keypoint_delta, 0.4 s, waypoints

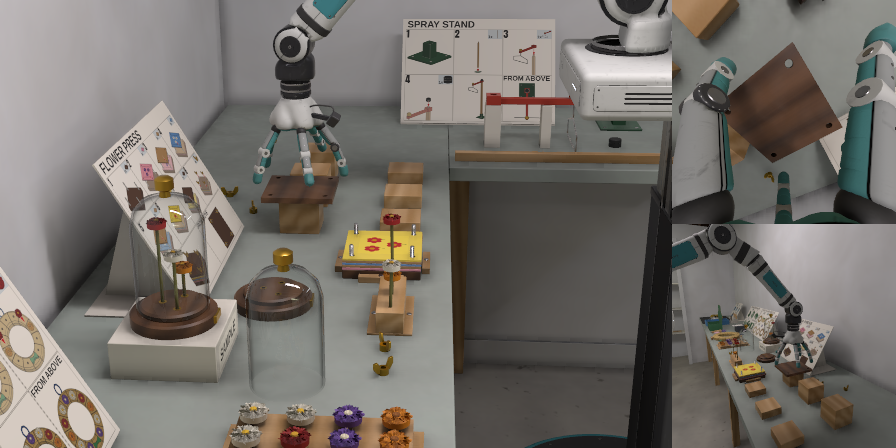R -84 605 1915, 0 100 0, -100 0 9, 158, tips 0 -90 146, 111 -36 131, 53 73 147, -53 73 147, -112 -36 129. Base. Camera 730, -1 35 94, 100 1 0

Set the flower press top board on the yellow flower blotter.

R495513505499500502499498502i502499498m500500500r500500500l500500500 B500500500
